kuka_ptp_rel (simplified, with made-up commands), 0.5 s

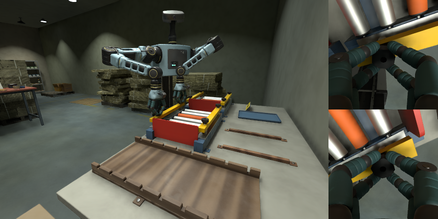R joints 27 89 -49 126 -104 72 -49, 342 -354 124, 0 1 -100, -5 -100 -1, 6, tips 20 -11 130, 19 11 130, -19 13 130, -19 -12 130. L joints 106 -10 -119 118 -90 55 39, 212 -64 122, -1 -1 -100, 8 -100 0, 10, tips 20 13 129, 19 -13 130, -19 -12 130, -19 12 130. Torso joints 878. Base. Camera 1034 -791 379, -78 55 -28, 58 81 -3

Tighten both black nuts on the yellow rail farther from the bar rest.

R: PTP_REL {A1 -0.88, A2 0.08, A3 0.70, A4 0.01, A5 -0.06, A6 -0.21, A7 55.91}
R: GRIP(0.0)
L: PTP_REL {A1 -0.40, A2 0.50, A3 -0.06, A4 0.02, A5 -0.15, A6 -0.19, A7 -58.58}
L: GRIP(0.0)
